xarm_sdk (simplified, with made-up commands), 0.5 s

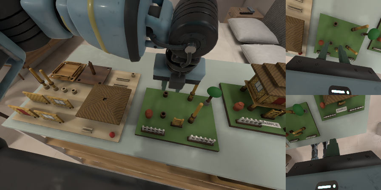R 421 -351 279, 0 -1 -100, -1 -100 1, 0. L 468 -18 180, 27 1 -96, 3 -100 0, 32. Base. Head 12 51. Camera 195 15 465, 61 13 -78, 20 -98 0
right.set_servo_cartesian([421.4, -350.9, 279.1, 179.7, 0.1, -0.6])
right.set_gripper_position(0)
left.set_servo_cartesian([468.2, -18.2, 179.9, -179.8, -16.0, 1.6])
left.set_gripper_position(245)
base.move(0.0, 0.0, 0.0)
head.move(11.5, 51.1)

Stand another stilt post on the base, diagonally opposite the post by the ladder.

right.set_servo_cartesian([421.4, -351.0, 279.1, 179.6, 0.1, -0.6])
right.set_gripper_position(1)
left.set_servo_cartesian([477.7, 103.3, 176.0, -179.8, -16.1, 3.7])
base.move(-0.1, 0.1, 0.0)
